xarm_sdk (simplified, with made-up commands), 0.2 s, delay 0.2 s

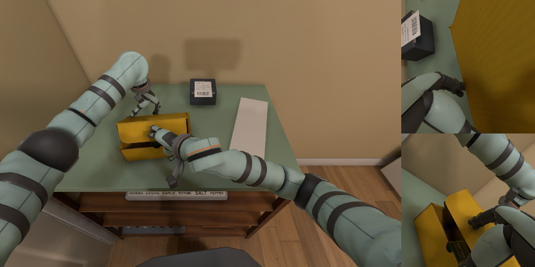R 443 63 116, 34 26 -90, 71 56 43, 81, tips 13 -11 103, 17 89 104, 4 89 105. L 620 130 91, -11 51 -86, -51 71 48, 81, tips 14 10 103, 18 -91 104, 3 -89 105. Base. Camera 121 -10 541, 65 -9 -76, -12 -99 1
right.set_servo_cartesian([442.7, 62.6, 116.4, 154.6, 0.3, 128.2])
right.set_gripper_position(850)
right.move_thumb(13.0, -11.4, 102.8)
right.move_index(17.3, 88.7, 104.4)
right.move_middle(4.1, 89.4, 104.8)
left.set_servo_cartesian([619.7, 130.3, 91.5, 150.5, 10.6, -150.4])
left.set_gripper_position(850)
left.move_thumb(13.5, 10.3, 103.3)
left.move_index(17.7, -90.7, 103.6)
left.move_middle(3.0, -89.1, 105.4)
base.move(0.0, 0.0, 0.0)

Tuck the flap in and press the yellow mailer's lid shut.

right.set_servo_cartesian([448.2, 61.7, 90.8, 155.0, 0.2, 128.0])
right.move_thumb(13.1, -11.1, 102.6)
right.move_index(17.3, 89.9, 104.2)
right.move_middle(3.5, 89.3, 104.9)
left.set_servo_cartesian([617.0, 130.8, 87.3, 155.2, 11.0, -146.4])
left.move_thumb(12.6, 10.2, 103.4)
left.move_index(18.3, -89.2, 104.8)
left.move_middle(3.1, -88.4, 105.3)
base.move(0.1, 0.1, 0.0)
